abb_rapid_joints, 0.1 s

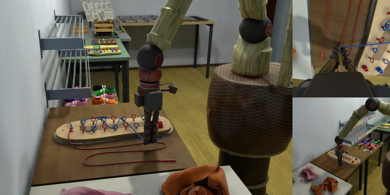R joints -38 25 35 83 0 37 18, 502 364 47, 0 -1 -100, 34 -94 1, 3. Torso joints 202. Camera 576 1277 556, -6 -93 -37, -100 7 1
MoveAbsJ [-37.7,25.0,34.9,82.8,-0.4,37.4,18.4], vmax, fine, tool0;
g_MoveTo 2.7;
Set_torso [202.0];

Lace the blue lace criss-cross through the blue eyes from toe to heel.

MoveAbsJ [-36.6,24.6,35.0,83.0,0.1,37.1,-2.1], vmax, fine, tool0;
g_MoveTo 0.0;
